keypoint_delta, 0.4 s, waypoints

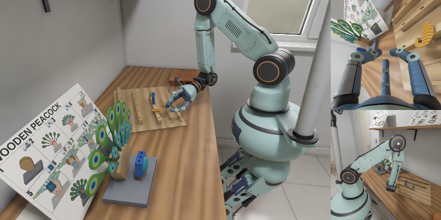R 30 490 833, -76 35 -54, 24 93 27, 22, tips 0 -19 147, 16 9 146, -17 9 146. Base. Camera 595, 1 52 85, 100 -2 0

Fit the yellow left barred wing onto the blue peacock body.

R510551526460493580471502566t500500500i500500500m500500500 B500500500
